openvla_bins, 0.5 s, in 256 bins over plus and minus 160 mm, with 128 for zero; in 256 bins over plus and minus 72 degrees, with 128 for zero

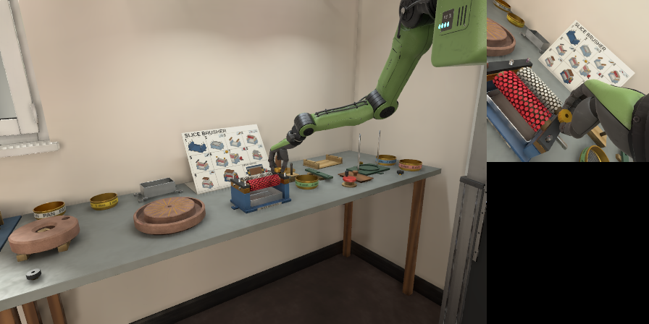R 146 27 1133, 2 94 33, -69 -22 68, 22, tips 15 30 124, 24 68 126, 6 66 125, -10 40 64. Base. Camera 438, -5 -97 -25

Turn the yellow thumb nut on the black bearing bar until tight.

126 128 128 115 208 147 19 128 125 129 128 130 129 128 130 128 128 129 124 128 128 128
